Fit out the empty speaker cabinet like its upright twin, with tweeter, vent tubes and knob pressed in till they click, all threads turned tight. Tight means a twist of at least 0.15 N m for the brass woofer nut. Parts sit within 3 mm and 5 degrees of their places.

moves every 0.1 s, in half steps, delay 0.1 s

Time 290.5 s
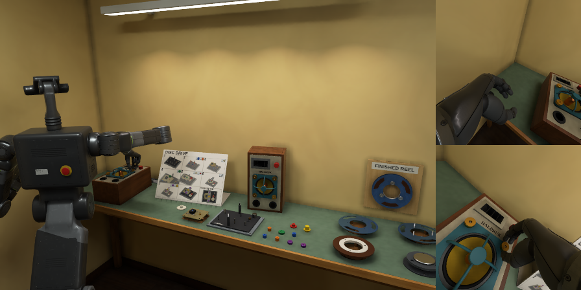C516 R364674745500600499525501597025t514528624i524566626m506568625r490542557l478542552e425608686 L279658711564571530542500409029t515475624i524432625m506431626r490460566l479461560e232676620

R501498498502402501500r500499506l500499503e548480456
R501498498500410500500r500500504l501498504
R500498500499422502500r500501503l501499504e517476483
R499496502501432503500r500500502l501499503
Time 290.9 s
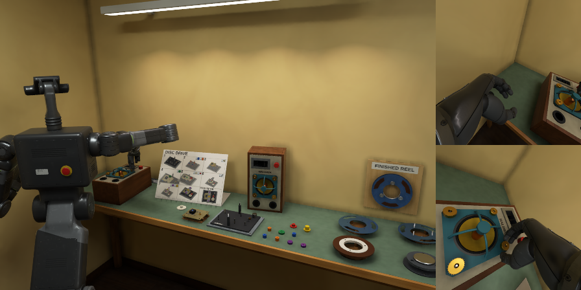C516 R364675744501600499451501587028t515526624i524568626m506568625r490541564l479539558e435603677 L279658711564571530542500409029t515475624i524432625m506431626r490460566l479461560e232676620

R501496503502438501500r500500502
R502500501500438500500l500500501
R499498502500438500500r500500501
R500498500500436500500e491538507
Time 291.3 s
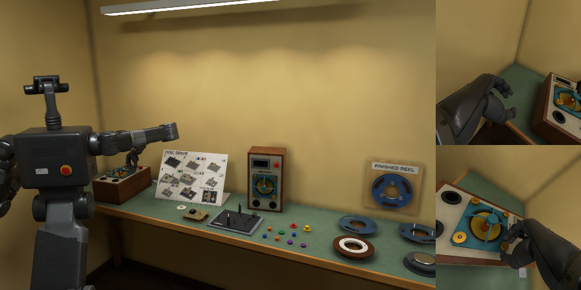C516 R365674745500600499422501562028t515526624i524568626m506568625r490541565l479539559e435602677 L279658711564571530542500409029t515475624i524432625m506431626r490460566l479461560e232676620

R498498499500434500500
R499500497500422500500
R498498499501406498500
R498498499501396498500
